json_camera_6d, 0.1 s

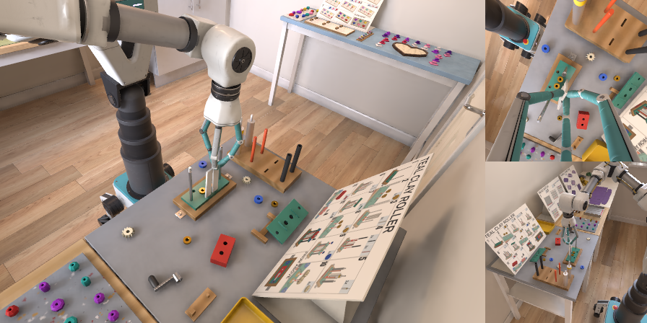R -65 6 712, -14 72 68, 75 53 -40, 2, tips 0 -11 199, 5 3 199, -5 4 199. Base. Camera 637, 10 -72 -69
{"arm": {"position": [-0.065, 0.006, 0.712], "rotation": [0.646, -0.455, 0.613, 0.750, 0.527, -0.400], "gripper": 0.002, "thumb": [0.000, -0.011, 0.199], "index": [0.005, 0.003, 0.199], "middle": [-0.005, 0.004, 0.199]}, "base": [0.000, 0.000, 0.000]}

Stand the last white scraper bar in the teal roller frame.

{"arm": {"position": [-0.065, 0.007, 0.714], "rotation": [0.647, -0.455, 0.612, 0.750, 0.527, -0.401], "gripper": 0.000, "thumb": [0.000, -0.006, 0.198], "index": [-0.001, 0.000, 0.196], "middle": [0.001, 0.000, 0.197]}, "base": [0.000, 0.000, 0.000]}
